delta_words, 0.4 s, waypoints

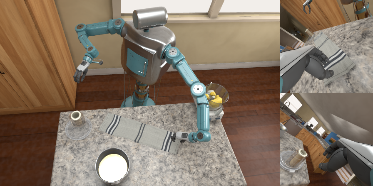R -344 1028 822, -26 81 -53, -36 -59 -72, 29, tips 15 25 125, 21 69 126, 4 69 125. L 344 1220 485, -3 100 1, 95 3 -30, 30, tips 15 -25 124, 21 -69 125, 4 -69 125. Camera 1289, 5 81 58, 100 -7 0

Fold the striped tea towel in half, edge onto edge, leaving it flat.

R near 1 open 1t500500499i500500500m500500500 L right 3 down 43 near 2 tipnear 1 cw 3t500500500i500500500m500500500
